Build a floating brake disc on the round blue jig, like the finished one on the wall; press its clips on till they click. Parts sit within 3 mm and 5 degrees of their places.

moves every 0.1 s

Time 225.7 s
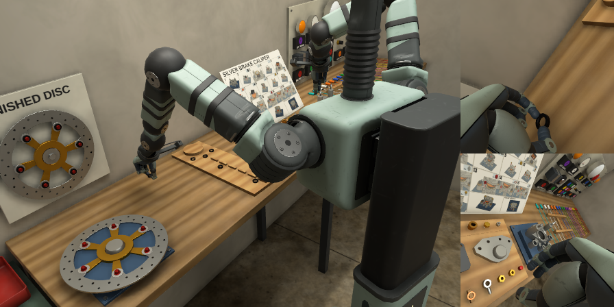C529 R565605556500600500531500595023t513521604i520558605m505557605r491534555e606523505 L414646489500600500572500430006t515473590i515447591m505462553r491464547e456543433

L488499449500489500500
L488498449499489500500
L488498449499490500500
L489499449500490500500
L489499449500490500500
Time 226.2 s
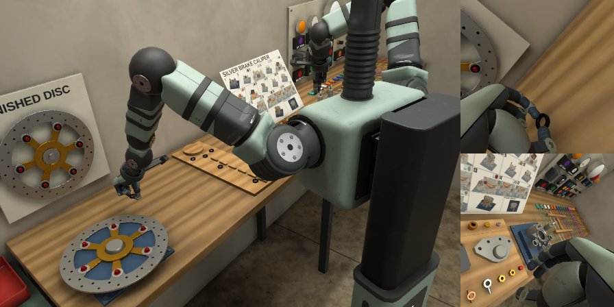C529 R565605556500600500531500595023t513521604i520558605m505557605r491534555e606523505 L406646461500600500584500446006t515473590i515447591m505462553r491464547e453540416

L488499450500490500500
L489500454500490500500
L492501462499492500500
L494503473499495501500
L497504483500497501500
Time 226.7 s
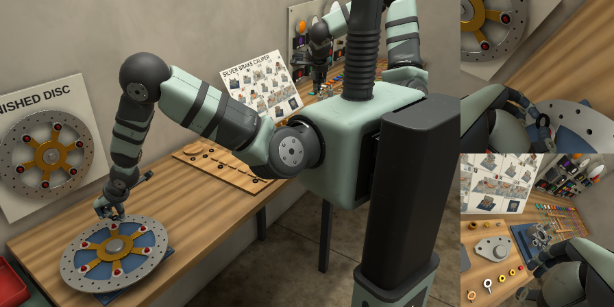C529 R565605556500600500531500595023t513521604i520558605m505557605r491534555e606523505 L400647439500600500591500460006t515473590i515447591m505462553r491464547e452540404

L499502492
hold
hold
hold
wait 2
L502499501
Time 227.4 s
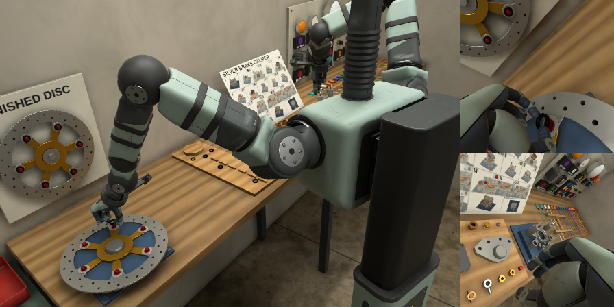C529 R565605556500600500531500595023t513521604i520558605m505557605r491534555e606523505 L399648437500600500592500461006t515473590i515447591m505462553r491464547e452540403

hold
hold
hold
L501502499
L500505498
L500506498e495507498
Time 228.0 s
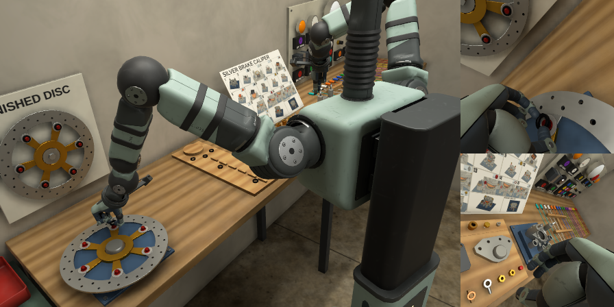C529 R565605556500600500531500595023t513521604i520558605m505557605r491534555e606523505 L399649437500600500592500461006t515473590i515447591m505462553r491464547e451541403

L501506499e496506498
Le497504500
hold
hold
hold
